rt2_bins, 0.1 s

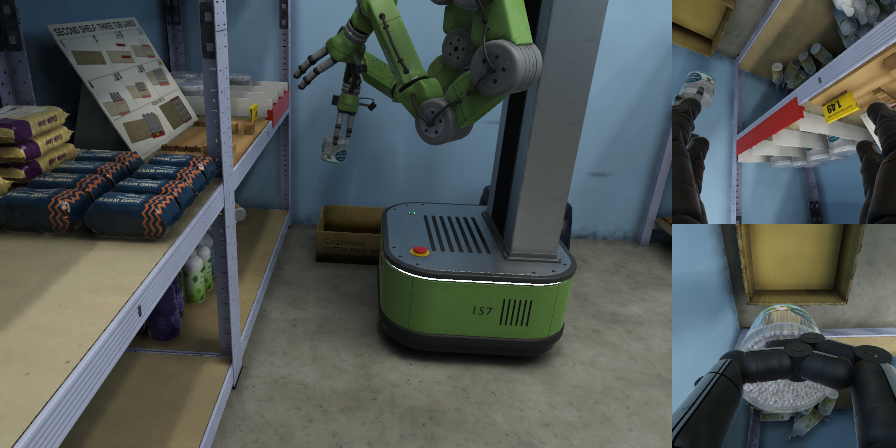R 361 -449 377, 15 2 -99, -1 100 2, 0, tips 18 27 96, 18 -4 118, -18 50 147, -18 -50 147. L 392 -85 610, 46 -43 -78, 79 59 13, 126, tips 18 74 147, 18 -74 147, -18 -74 147, -18 74 147. Base. Camera 296 1318 817, 4 -92 -39, -100 -5 3

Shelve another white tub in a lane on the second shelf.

0 142 127 146 124 120 142 255 128 128 128 128 128 128 128 128 128 128 128 128 128 128 128 128 128 128 0 128 128 128 128 128 128 128 128 128 128 128 128 128 128 128
